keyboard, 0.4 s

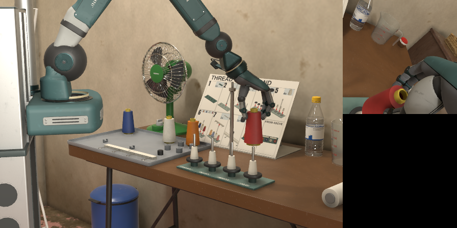R 243 278 1442, 0 100 0, 99 0 13, 35, tips 15 20 124, 24 71 125, 7 70 125. Base. Camera 1233, 0 19 98, 100 0 0

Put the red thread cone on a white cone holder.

> f22 x15
